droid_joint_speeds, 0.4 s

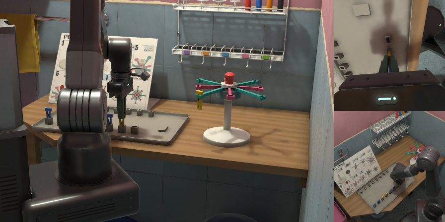R joints -63 29 110 0 40 105, 282 294 69, 0 0 -100, -67 -74 0, 7. Torso joints 421. Base. Camera -300 -1207 609, 43 85 -31, 90 -45 1

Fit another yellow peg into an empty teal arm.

[0.05, -0.31, -0.15, 0.00, 0.46, 0.00, 1.00, 0.000, 0.000, 0.000, 0.000]
